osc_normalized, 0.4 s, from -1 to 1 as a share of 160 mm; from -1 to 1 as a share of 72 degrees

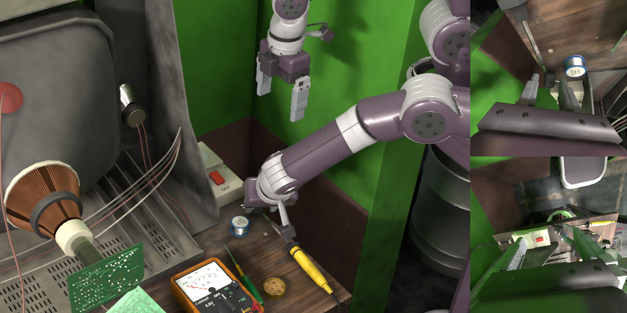R 312 -362 236, 0 0 -100, 0 100 0, 94. L 391 -304 47, -22 -50 -84, 90 -44 3, 40. Camera 1145 574 1113, -48 -61 -63, -81 59 4

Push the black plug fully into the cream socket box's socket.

[0.000, 0.000, 0.000, 0.000, 0.000, 0.000, -1.00, -0.009, -0.025, -0.039, 0.000, 0.000, 0.000, 0.15]
